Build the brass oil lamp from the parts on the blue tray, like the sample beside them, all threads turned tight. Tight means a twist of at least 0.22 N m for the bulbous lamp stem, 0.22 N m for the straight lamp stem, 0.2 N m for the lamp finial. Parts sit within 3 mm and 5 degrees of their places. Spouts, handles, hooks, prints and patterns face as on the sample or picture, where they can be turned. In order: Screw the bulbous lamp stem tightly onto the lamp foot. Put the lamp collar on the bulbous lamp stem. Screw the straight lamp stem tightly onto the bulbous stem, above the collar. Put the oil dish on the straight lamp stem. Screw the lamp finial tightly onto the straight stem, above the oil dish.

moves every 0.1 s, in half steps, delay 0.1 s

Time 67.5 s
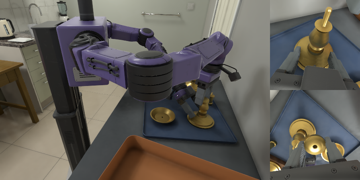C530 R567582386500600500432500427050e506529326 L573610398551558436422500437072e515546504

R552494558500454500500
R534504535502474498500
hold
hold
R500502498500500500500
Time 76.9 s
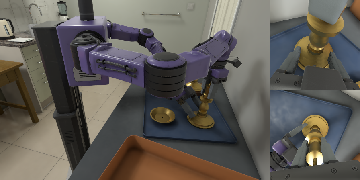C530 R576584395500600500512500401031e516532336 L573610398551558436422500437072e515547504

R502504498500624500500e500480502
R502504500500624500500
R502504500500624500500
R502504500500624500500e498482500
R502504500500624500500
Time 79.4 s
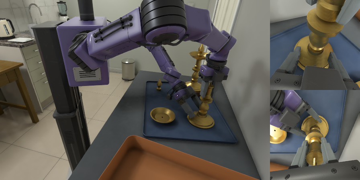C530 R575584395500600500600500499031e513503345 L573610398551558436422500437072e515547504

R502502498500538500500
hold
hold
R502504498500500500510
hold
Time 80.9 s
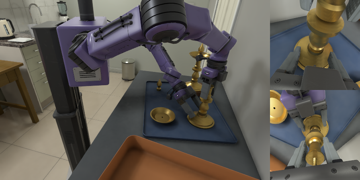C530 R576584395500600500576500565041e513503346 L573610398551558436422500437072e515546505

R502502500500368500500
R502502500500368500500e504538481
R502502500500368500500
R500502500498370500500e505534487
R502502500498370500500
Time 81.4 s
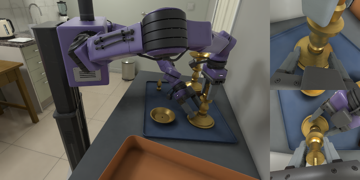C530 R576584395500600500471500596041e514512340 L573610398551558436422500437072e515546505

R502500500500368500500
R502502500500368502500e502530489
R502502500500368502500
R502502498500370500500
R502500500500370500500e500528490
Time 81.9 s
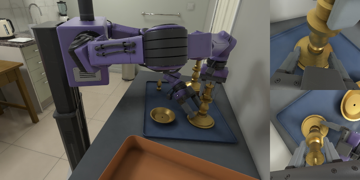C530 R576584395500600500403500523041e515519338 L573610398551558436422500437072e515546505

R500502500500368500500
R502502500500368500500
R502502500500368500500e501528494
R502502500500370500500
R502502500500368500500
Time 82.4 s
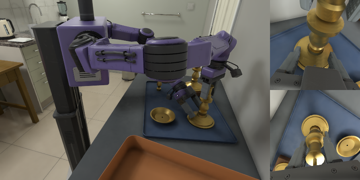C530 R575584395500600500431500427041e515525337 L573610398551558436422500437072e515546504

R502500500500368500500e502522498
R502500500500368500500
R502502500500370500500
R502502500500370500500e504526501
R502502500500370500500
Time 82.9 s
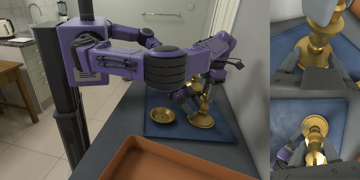C530 R576584395500600500518500402041e515529336 L573610398551558436422500437072e515546504

R502502500500368500500e502532500
R502502498500368500500
R502502500500376500500e502532502 Le500504498
R502500500500416500500
R500502500500460500500
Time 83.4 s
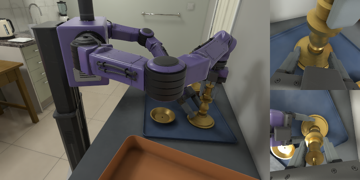C530 R576584395500600500595500468041e516536336 L573610398551558436422500437072e515547505

R502502500500490500500
R502502500500498502483
hold
hold
hold
R502500500500508500500
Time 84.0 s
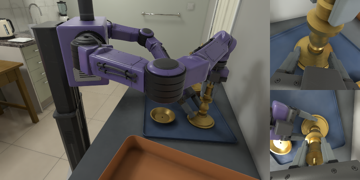C530 R575584395500600500596500473031e516537336 L573610398551558436422500437072e515547505

R502500500500548500490
R502500500500592500500
R502500500500622500500e500480500
R502500500500630500500
R502500500500630500500
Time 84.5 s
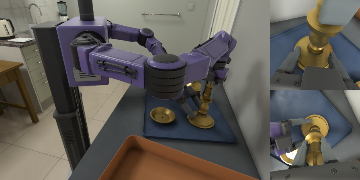C530 R575584395500600500558500419031e516533336 L573610398551558436422500437072e515547505

R502500500500630500500e500478502
R502500500500632500500
R502500500500632500500
R502500500500632500500e501478504
R502500500500632500500
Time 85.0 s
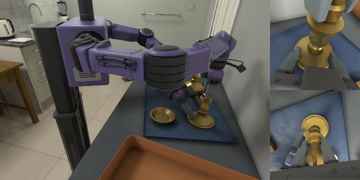C530 R575584395500600500459500409031e515527337 L573610398551558436422500437072e515547505

R502500500500632500500
R502500500500630500500e496476501
R502500500500630500500
R502500500500632500500e499480504
R502500500500632500500
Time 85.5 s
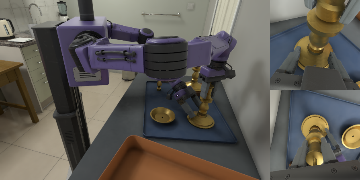C530 R575584395500600500402500479031e515523337 L573610398551558436422500437072e515547505

R502500500500632500500
R502500500500632500500e497472507
R502500500500632500500
R502500500500630500500e497476507
R502500500500630500500
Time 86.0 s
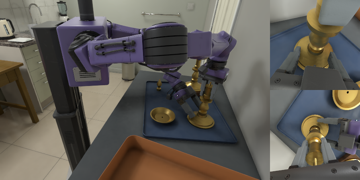C530 R575584395500600500433500574031e515517339 L573610398551558436422500437072e515547505

R502500500500632500500e498474511
R502500500500632500500
R502500498500632500500e497470513
R502500498500632500500
R502500500498632500500e498470517
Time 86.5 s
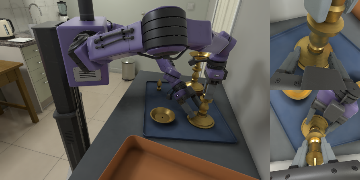C530 R575584395500600500541500591031e514509342 L573610398551558436422500437072e515547504

R502500500498630500500
R502500500500630500500
R502498500500632500500e495462526
R502500500500632500500
R502500500500624500500e492446549
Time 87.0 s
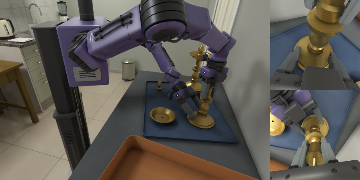C530 R575584395500600500599500510031e513501347 L573611398551558436422500437072e515547504

R502498498500584500500
R502498498498540500500
hold
hold
R502498498500500500500
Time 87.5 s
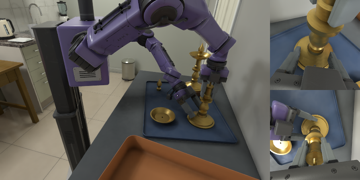C530 R575584395500600500596500473031e512495353 L573611398551558436422500437072e515547505

hold
hold
R502498500500500500510
hold
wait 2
R502502500498492500500e499496506
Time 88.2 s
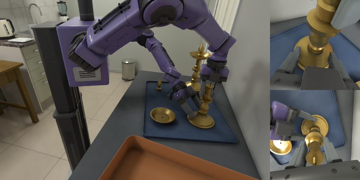C530 R576584395500600500596500473041e512495352 L573611398551558436422500437072e515547504

R502502498498456500500e501496506
R502502500500414502500
R502502500500386502500
R502504498500378502500e505536466
R502502498500376500500
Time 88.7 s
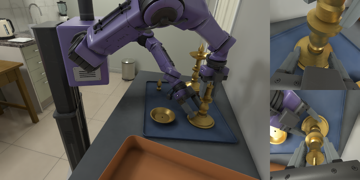C530 R575584395500600500599500516041e512496351 L573611398551558436422500437072e515547504

R502502500500376500500e505540466
R502500500500376500500
R502500500500376500500e505536474
R502502500500376502500
R502502500500376502500e504534481
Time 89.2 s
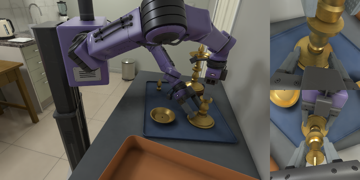C530 R576584395500600500532500595041e513506344 L573611398551558436422500437072e515547505

R502502500500376502500
R502502500500376500500e502534481
R500500500500376500500
R500500500500376500500e503534485
R502500500500376500500
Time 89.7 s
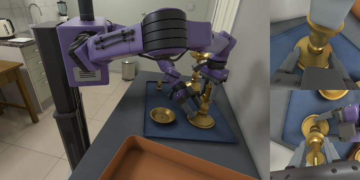C530 R576584395500600500446500584041e514512341 L573611398551558436422500437072e515547505

R502502500500376500500
R502502500500376500500e502528489
R502502500500376500500
R502502500500376500500
R502502500500376500500e503526495
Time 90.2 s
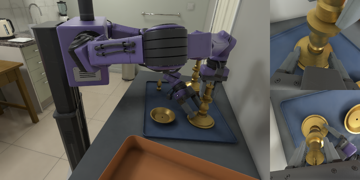C530 R576584395500600500400500491041e515519338 L573611398551558436422500437072e515547505

R502502500500376500500
R502502500500376500500
R502500500500376500500e503524497
R502500500500376500500
R502502500500376500500
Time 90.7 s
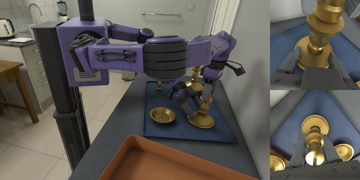C530 R576584395500600500452500412041e515525337 L573611398551558436422500437072e515547505

R502502500500376500500e502522498
R502502500498376500500
R502502500498376500500e504526501
R502502500500376500500
R500502500500376502500e502536498
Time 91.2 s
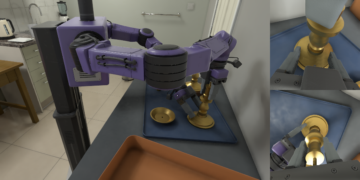C530 R576584395500600499538499408041e516529337 L573611398551558436422500437072e515547505

R502500498500376502500
R502502498500384500500
R502502500500420500500
hold
hold
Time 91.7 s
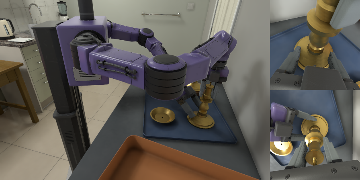C530 R575584395500600500596500473041e516534336 L573611398551558436422500437072e515547504

R502502500500500500483
hold
hold
hold
R502502500500508500500
R502502500500544500490e500500500
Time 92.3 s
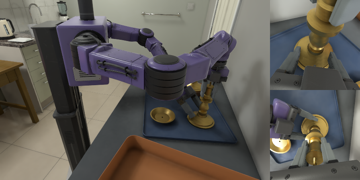C530 R575584395500600500597500477031e516534336 L573611398551558436422500437072e515547504

R502502500500586500500
R502502500500616500500
R502502500500626500500
R502502500500626500500e500480502
R502502500500626500500
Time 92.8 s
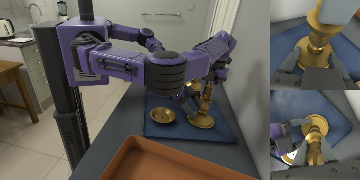C530 R575584395500600500564500423031e516531336 L573611398551558436422500437072e515547504

R502502500500626500500
R502500500500628498500e498480500
R502500500500628498500
R502500500500626498500
R502500500500626498500
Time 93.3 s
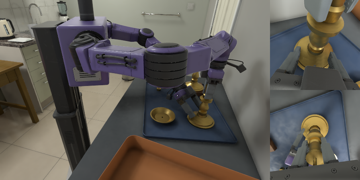C530 R575584395500600500460500408031e515525337 L573611398551558436422500437072e515547505

R502500500500626498500e496478501
R502500500500626498500
R502500500498626500500
R502500500498626500500e497476505
R502500498498628500500
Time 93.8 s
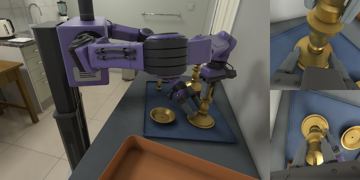C530 R575584395500600500401500485031e515520338 L573611398551558436422500437072e515547505

R502500498498628500500
R502500498498626500500e498474509
R502500498498626500500
R502500498498626500500
R502500500498628500500e499472513
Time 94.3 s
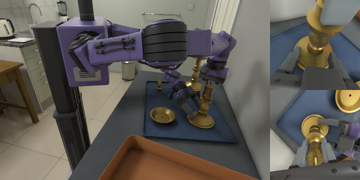C530 R575584395500600500434500575031e514513340 L573611398551558436422500437072e515547505

R502500500498626500500
R502500500498626500500
R502500500498626500500e498466519
R502500500500626500500
R502500500500626500500
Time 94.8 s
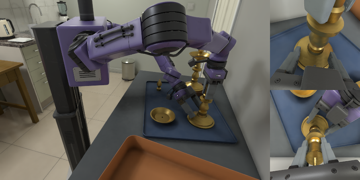C530 R576584395500600500519500598031e514508342 L573611398551558436422500437072e515547504

R502500500500626500500e495464524
R502500500500628500500
R502500500500628500500e495468526
R502500500500626500500
R500500500500626500500
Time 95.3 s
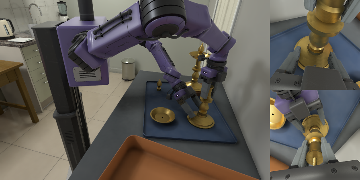C530 R576584395500600500593500536031e513500348 L573611398551558436422500437072e515547505

R500500500500618500500e488440568
R502500500500582500500
R502498500500540500500
hold
hold
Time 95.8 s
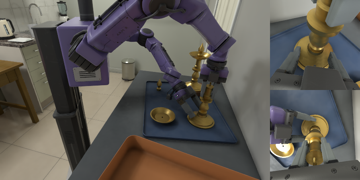C530 R575584395500600500592500461031e511490358 L573611398551558436422500437072e515547505

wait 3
R502496498
hold
hold
R502494498500500500510
hold
hold
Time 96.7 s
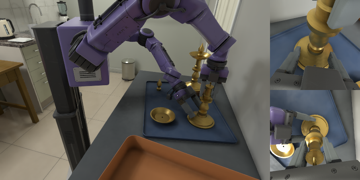C530 R576583395500600500592500461041e511490358 L573611398551558436422500437072e515547505

R500504500
R502504500498476500500e501494512
R502504500498434500500
R502502500500396500500
R500502500500378502500
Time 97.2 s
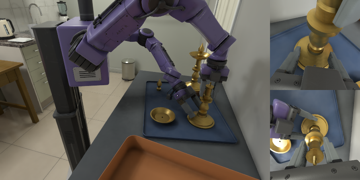C530 R576584395500600499599499485041e511490359 L573611398551558436422500437072e515547504

R502502498500374502500e507536457
R502500500500374502500
R502500500500374500500e507540459
R502502500500374500500
R502502500500374500500e507540468
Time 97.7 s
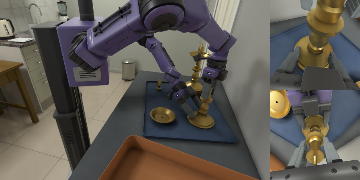C530 R575584395500600500558500581041e512499348 L573611398551558436422500437072e515547505

R502502500500374502500
R502502500500374500500e505538474
R502502500500374500500
R500502500500374500500e503536479
R500500500500374502500
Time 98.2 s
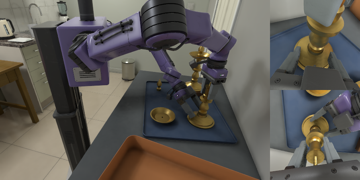C530 R576584395500600500472500596041e513506343 L573611398551558436422500437072e515547505

R502500500500374502500e504534483
R502500500500374500500
R502502500500374500500
R502502500500374500500e504530489
R502502500500374500500
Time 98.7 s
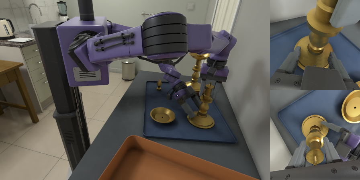C530 R575584395500600500404500528041e514513340 L573611398551558436422500437072e515547505

R502502500500374500500
R502502500500374500500e502528491
R502502500500374500500
R502502500500374500500
R502502500500374500500e503526495
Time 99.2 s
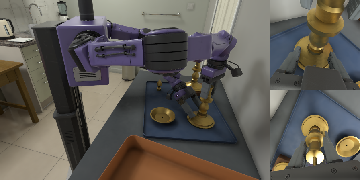C530 R575584395500600500425500434041e515519338 L573611398551558436422500437072e515547504

R502500500500374500500
R502502500500376500500
R502500500500374500500e501526496
R500502500500374500500
R502502500500374500500
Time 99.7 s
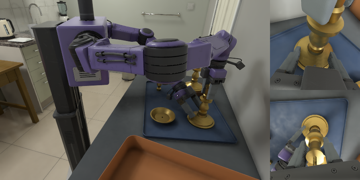C530 R575584395500600500515500401041e515524337 L573611398551558436422500437072e515547505

R502502500500374500500e502526498
R502502500500374502500e502534498
R502502500500374502500
R502500500500398500500
R502500500500440500500
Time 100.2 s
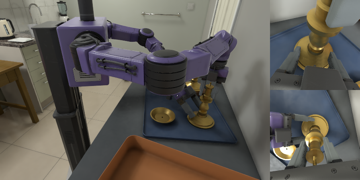C530 R576584395500600500594500466041e516532336 L573611398551558436422500437072e515547505

hold
hold
R502502500500502500483
hold
hold
